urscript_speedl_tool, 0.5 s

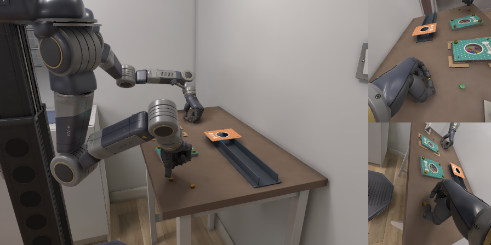R -39 391 641, 1 100 0, 20 0 98, 10, tips 18 29 107, 18 65 108, 7 44 74, -10 40 66, -21 39 59. L 19 420 1141, -27 93 -24, -67 0 75, 0, tips 18 -35 105, 19 -56 107, 7 -43 71, -10 -40 63, -21 -39 56. Base. Camera 416, 0 34 94, 100 1 0

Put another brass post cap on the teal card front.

speedl(in_tool([0.000, 0.000, 0.000, 0.00, 0.00, 0.00]), a=5) # right
rq_move(229) # right
set_thumb([0.000, 0.000, 0.000]) # right
set_index([0.000, 0.000, 0.000]) # right
set_middle([0.000, 0.000, 0.000]) # right
set_ring([0.000, 0.000, 0.000]) # right
set_little([0.000, 0.000, 0.000]) # right
speedl(in_tool([0.001, 0.002, -0.014, 0.01, -0.38, -0.02]), a=5) # left
rq_move(254) # left
set_thumb([0.000, 0.000, 0.000]) # left
set_index([0.000, 0.000, 0.000]) # left
set_middle([0.000, 0.000, -0.007]) # left
set_ring([0.000, -0.001, -0.008]) # left
set_little([-0.001, -0.002, -0.007]) # left
set_base([0.000, 0.000, 0.000])
